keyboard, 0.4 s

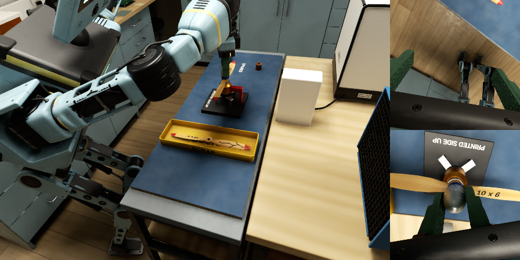R 63 426 757, 1 100 0, -2 0 100, 29. L -41 304 1051, 0 100 0, 2 0 -100, 110. Base. Camera 577, -6 67 74, 100 9 0

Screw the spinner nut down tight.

R> e52 x29
